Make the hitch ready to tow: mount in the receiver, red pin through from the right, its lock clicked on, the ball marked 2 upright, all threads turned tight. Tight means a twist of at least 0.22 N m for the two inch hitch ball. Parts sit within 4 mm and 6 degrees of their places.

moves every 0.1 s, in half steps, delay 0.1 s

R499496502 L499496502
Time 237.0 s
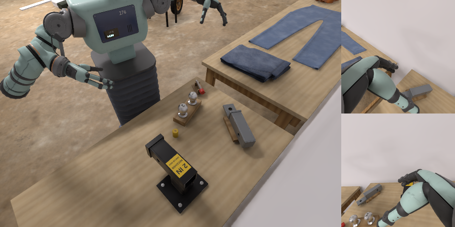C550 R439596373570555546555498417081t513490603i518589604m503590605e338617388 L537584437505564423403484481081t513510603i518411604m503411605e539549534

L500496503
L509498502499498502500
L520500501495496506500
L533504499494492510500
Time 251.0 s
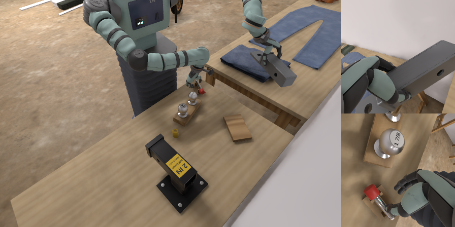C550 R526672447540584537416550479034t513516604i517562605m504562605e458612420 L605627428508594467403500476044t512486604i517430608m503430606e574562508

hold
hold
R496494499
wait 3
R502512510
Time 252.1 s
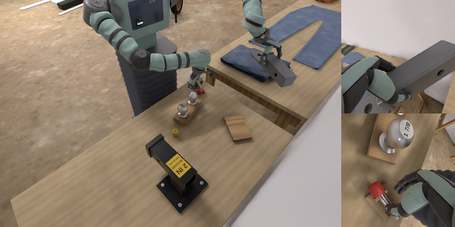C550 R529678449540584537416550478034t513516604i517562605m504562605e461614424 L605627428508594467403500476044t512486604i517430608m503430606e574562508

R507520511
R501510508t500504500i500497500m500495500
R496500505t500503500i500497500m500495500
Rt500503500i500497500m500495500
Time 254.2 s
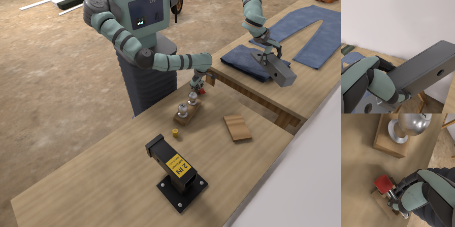C550 R532683451540584537416550478011t513526604i518549605m503550605e463616429 L605627428508594467403500476044t512486604i517430608m503430606e574562508

R491436498
R482420493t501512497m500496499
R467408483t501514496i499490496m500496498e478464455
R449404470t501515495i499489496m500495498
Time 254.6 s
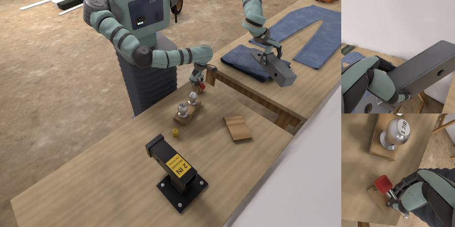C550 R530670450541584537416550478011t513526604i518549605m503550605e462610423 L605627428508594467403500476044t512486604i517430608m503430606e574562508

R434410460t502516494i499488495
R426418454502500501500
R421426452m501495498
R416434448
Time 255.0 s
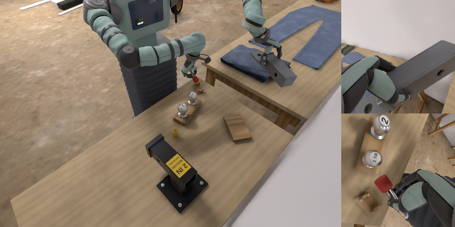C550 R520653443541584537417551478010t513527604i518549605m503550605e451601409 L605627428508594467403500476044t512486604i517430608m503430606e574562508

R413440445e421468454
R410444443
R408452441
R405454442
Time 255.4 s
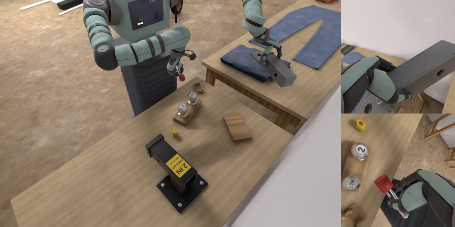C550 R500638429541583537417551478010t513527604i518549605m504550605e432593398 L605627428508594467403500476044t512486604i517430608m503430606e574562508

R405460442
R405464439502502501500
R404470437e399472499
R401478438
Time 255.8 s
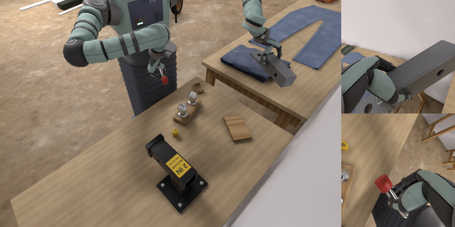C550 R483631418541583537416550479010t513527604i518549605m504550605e410584394 L605627428508594467403500476044t512486604i517430608m503430606e574562508

R399490436
R405502439
R428518455
R454528474
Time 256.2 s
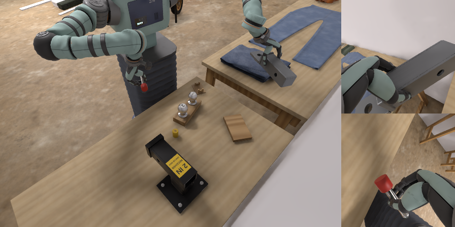C550 R460628402541583537416551479010t513527604i518549605m504550605e388579397 L605627428508594467403500476044t512486604i517430608m503430606e574562508

R478520489
hold
hold
hold
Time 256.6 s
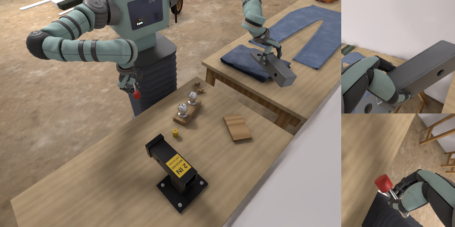C550 R454633398541583537416550479010t513527604i518549605m504550605e383579399 L605627427508594467403500476044t512486604i517430608m503430606e574562508

hold
hold
hold
R495498503
hold
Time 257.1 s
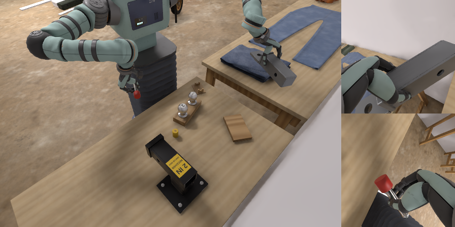C550 R454633398541583537416550479010t513527604i518549605m504550605e383579399 L605627427508594467403500476044t512486604i517430608m503430606e574562508

R496496505
hold
hold
B501498500
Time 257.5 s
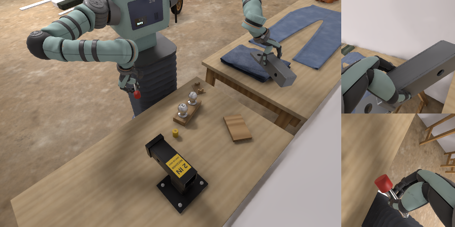C550 R454633398541583537416550479010t513527604i518549605m504550605e383580399 L605627427508594467403500476044t512486604i517430608m503430606e574562508

B503492500
B505482500
B508472500
L482482493500502497500 B512464500
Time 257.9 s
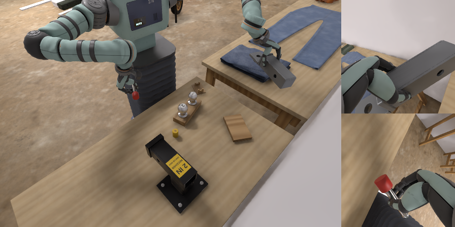C550 R452633395540584537416549479010t513527604i518549605m504550605e381580396 L603628424508594467403499476044t512486604i517430608m503430606e571562505

Rt501515495m500494497 B514456499
B516449499
B518445500
B519441500
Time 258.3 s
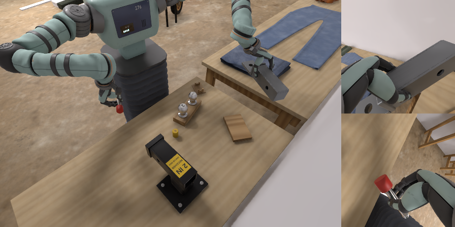C550 R437633376541583537416550480010t513527604i518549605m504550604e368580380 L588627405508594467403500477044t512486604i517430608m503430606e559562489

B519438499
B520437499
B520437499
B519438499
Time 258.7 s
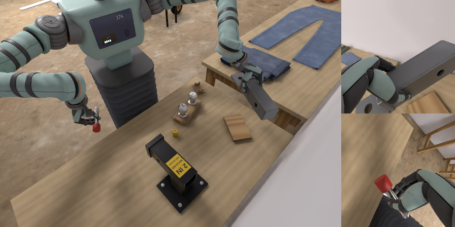C550 R422633357541584537416550480010t513527604i518549605m504549604e351580357 L572627386508594467403500477044t512486604i517430608m503430606e542562466

B518442499
B517446500
B515453500
L503486513 B513459500
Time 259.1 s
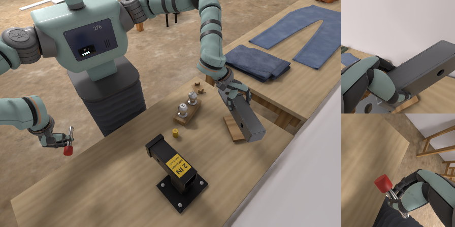C550 R404633334541583537416550480010t513527604i518549605m504549604e333580336 L554627363508594467403501478044t512486604i517430608m503430606e525562445

B510467499
B508476500
B505485500
hold
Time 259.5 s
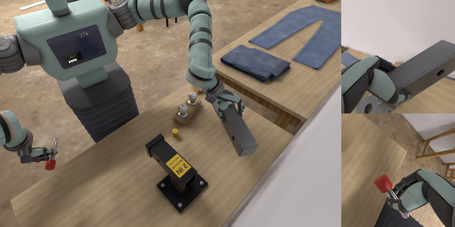C550 R394633322541583537416550480010t513527604i518549605m504549604e324580324 L544627350508594467403501478044t512486604i517430608m503430606e515562432

hold
hold
hold
hold
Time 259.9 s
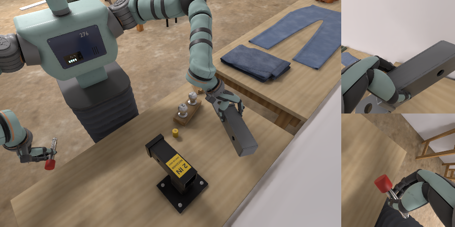C550 R394633322541584537416550480010t513527604i518549605m504549604e323580322 L545627350508594467403500477044t512486604i517430608m503430606e514562431

hold
hold
R493496502
hold
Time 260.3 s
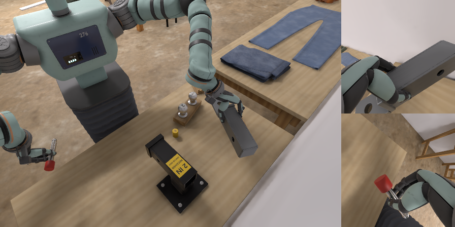C550 R394633321541583537416550480010t513527604i518549605m504549604e323580322 L544627349508594467403500478044t512486604i517430608m503430606e514562431

hold
L494460508
L488434508
L477414509500498500500
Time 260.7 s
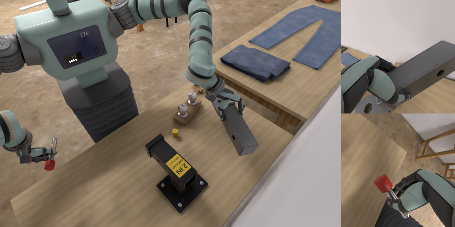C550 R394633321541584537416550480010t513527604i518549605m504549604e322580322 L544624350508594467403500477044t512486604i517430608m503430606e514561431

L461406512500496500500
L445410519498492499500
L433420524498490499500
L423436527500490500500
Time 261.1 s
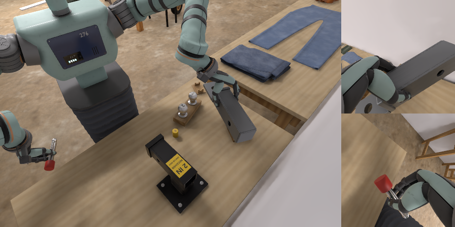C550 R393633321541583537416550480010t513527604i518549605m504549604e322580322 L536607353509594467404500473044t512486604i517430608m503430606e511551434

L414450527503490500500
L410464529500488500500
L407474529500488500500
Ri499489496 L406484531502488501500
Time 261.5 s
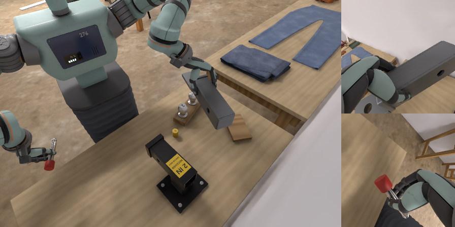C550 R393633321541583537416550480010t513527604i518549605m504549604e323580322 L520600357512594467406500466044t512486604i517430608m503430606e507543435

L405490530502486501500
L405498530500486500500
L407506529500486500500
L409512528500488500500
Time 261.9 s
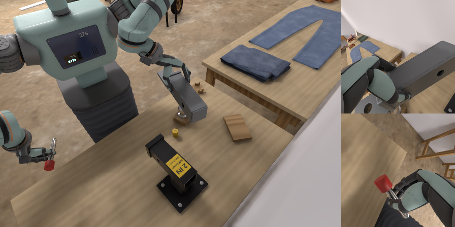C550 R393633321541583537416550480010t513527604i518549605m504549604e323580322 L498601364515594469410500456044t512486604i517430608m503430606e502538431

L412518528500488500500
L414524527502486501500
L416530526502486501500
L417536524499488502500
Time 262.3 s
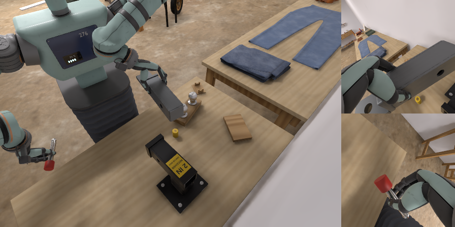C550 R393633321541583537416550480010t513527604i518549605m504549604e323580322 L479608369518594470415500447044t512486604i517430608m503430606e496538421

L420540524500488503500e475548437
L425546521502488501500e473558436
L431552520500490500500e465556439
L436560517500490500500e464560444
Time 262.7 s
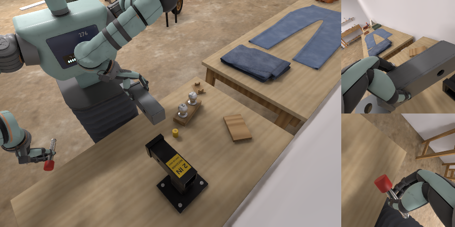C550 R393633321541583537416550480010t513527604i518549605m504549604e323580322 L462619372521594472420500440044t512486604i517430608m503430606e490548407

L444564513500490503500e465556452
L454568508500492503500e467558459
L464572506500492500500e474574463
Re503502500 L476576501500494500500e479578472
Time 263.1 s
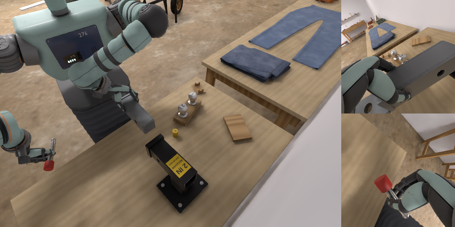C550 R393633321541583537416550480010t513527604i518549605m504549604e323580322 L451636373522594473424499435044t511486604i517430608m503430606e482562395

L488576495499496502500e486572483
L498562496e488552490
L504544498e495536496
L503516500e494518498
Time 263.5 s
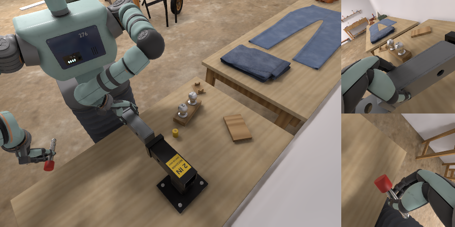C550 R393633321541583537416550480010t513527604i518549605m504549604e323580322 L449654371523594473426499433044t511486604i517430608m503430606e478578391

Le496502499
hold
hold
L508488496
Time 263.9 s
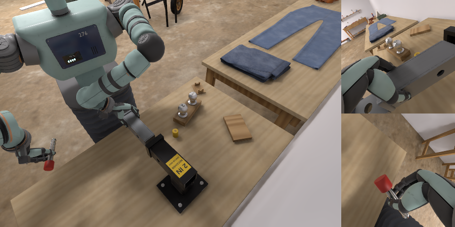C550 R393633321541583537416550480010t513527604i518549605m504549604e323580322 L449657371523594473426499433044t511486604i517430608m503430606e478581391

L519488487500498500500
L523488482
L521488481
L525488477
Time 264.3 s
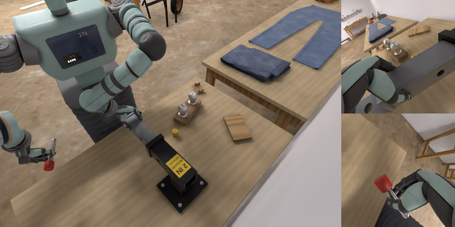C550 R393633321541583537416550480010t513527604i518549605m504549604e323580322 L453657367523594474427499432044t511486604i517430608m503430606e480580391

L529486472
L535486464
L542486459
L544486456
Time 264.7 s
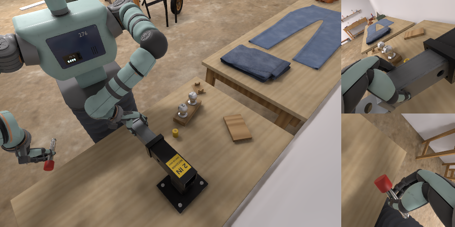C550 R393633321541583537416550480010t513527604i518549605m504549604e323580322 L461657359523594474427499432044t511486604i517430608m503430606e481579392

L543486458
L535486464
L526486475
L520484483
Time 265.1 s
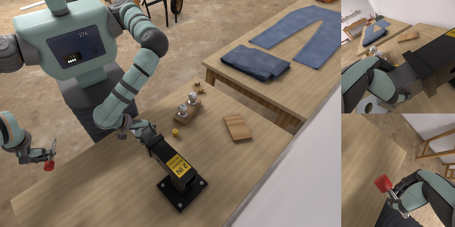C550 R393633321541583537416550480010t513527604i518549605m504549604e323580322 L470657349523594474427499432044t511486604i517430608m503430606e481579392

L513484487
L505486497
hold
hold
